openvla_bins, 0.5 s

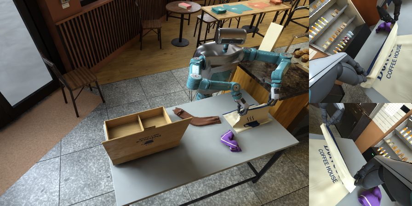R 639 72 1370, 2 71 70, 69 50 -52, 0, tips 13 37 125, 23 49 125, 5 53 126. L 889 8 1427, 1 71 70, 10 -70 71, 0, tips 14 -39 125, 24 -48 125, 5 -50 126. Base. Camera 1162, -2 -71 -70

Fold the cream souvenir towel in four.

128 122 121 125 130 126 0 128 128 128 128 128 128 128 128 128 128 123 121 124 128 128 1 128 128 128 128 128 128 128 128 128 128 128 128
